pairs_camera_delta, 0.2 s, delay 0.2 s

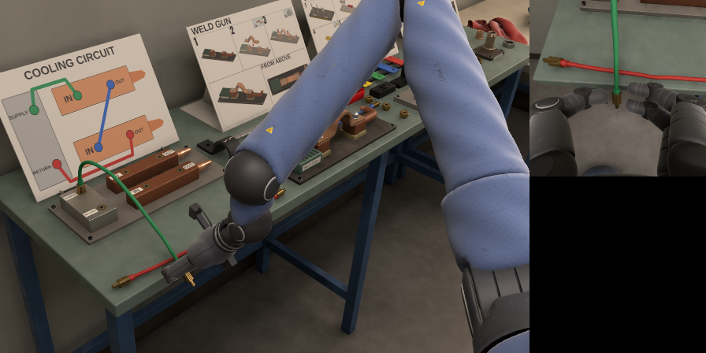R -157 179 1220, -50 39 77, 68 -37 63, 27, tips 0 -25 159, 15 24 160, -15 24 160. Base. Camera 856, 5 -83 -56

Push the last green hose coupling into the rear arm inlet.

position x=+1 y=+0 z=+1 rotation rx=-0.5 ry=+0.4 rz=-0.5 grip=+1 thumb thumb_x=+0 thumb_y=+0 thumb_z=+0 index index_x=+0 index_y=+0 index_z=+0 middle middle_x=+0 middle_y=+0 middle_z=+0 | base forward=+0 left=+0 turn_left=+0.0
